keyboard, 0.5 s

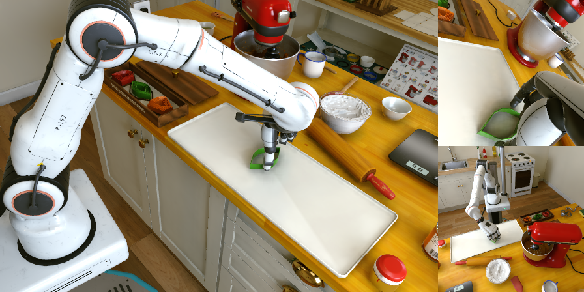R 178 701 766, 0 100 0, 9 0 100, 52, tips 21 16 176, 21 117 178, 9 62 105, -14 57 94, -31 55 84. Base. Camera 1649, 4 67 74, 100 -6 0

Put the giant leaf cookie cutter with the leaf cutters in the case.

> f5 x6 thumb 0 6 0 index 0 -4 0
